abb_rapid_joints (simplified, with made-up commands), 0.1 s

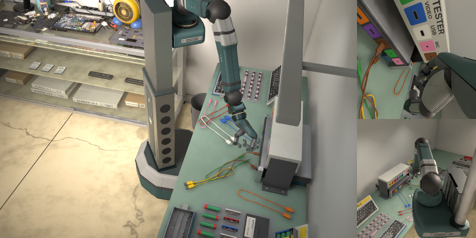R joints 86 67 86 -22 -45, 90 -671 138, -40 -34 -85, 61 -79 2, 12, tips 18 28 106, 17 66 108, 6 43 74. Torso joints 858. Base. Camera -495 -1496 1255, 24 68 -69, 95 -33 0
MoveAbsJ [86.3,67.0,86.2,-21.6,-44.7], v10, fine, tool0;
g_MoveTo 11.8;
Set_thumb [17.7,27.7,106.3];
Set_index [17.4,65.8,107.6];
Set_middle [6.4,43.1,73.7];
Set_torso [858.4];
Set_base [0.0,0.0,0.0];

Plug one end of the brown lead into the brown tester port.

MoveAbsJ [86.1,66.3,88.7,-22.2,-60.8], v100, fine, tool0;
Set_thumb [17.6,27.5,106.3];
Set_index [17.1,65.5,107.6];
Set_middle [6.3,43.2,73.3];
